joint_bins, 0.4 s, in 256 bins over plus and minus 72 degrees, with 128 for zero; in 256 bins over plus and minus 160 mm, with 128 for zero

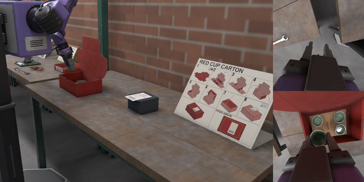R joints 130 -13 49 115 83 51 -66, 370 33 144, 32 -7 -94, -20 -98 0, 54. L joints 155 21 -36 136 -140 9 57, 306 425 142, 14 -1 -99, -60 -80 -8, 40. Torso joints 807. Base. Camera -601 -1311 509, 73 61 -31, 64 -77 2

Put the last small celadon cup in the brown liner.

110 127 124 122 108 133 136 132 128 128 128 128 128 129 128 108 127 128 128 128
